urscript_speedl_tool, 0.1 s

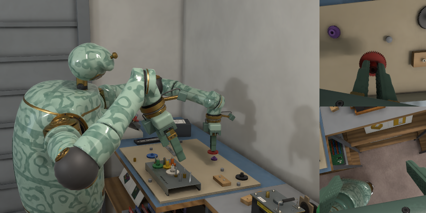R 37 364 978, 39 91 14, 34 0 -94, 110. L 237 569 1549, 2 100 0, 3 0 -100, 12. Base. Camera 680, 0 24 97, 100 0 0

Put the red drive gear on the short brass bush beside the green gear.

speedl(in_tool([0.000, 0.000, 0.000, 0.00, 0.00, 0.00]), a=5) # right
rq_move(0) # right
speedl(in_tool([-0.224, 0.024, -0.051, -0.03, -0.01, -0.02]), a=5) # left
rq_move(254) # left
set_base([0.000, 0.000, 0.00])
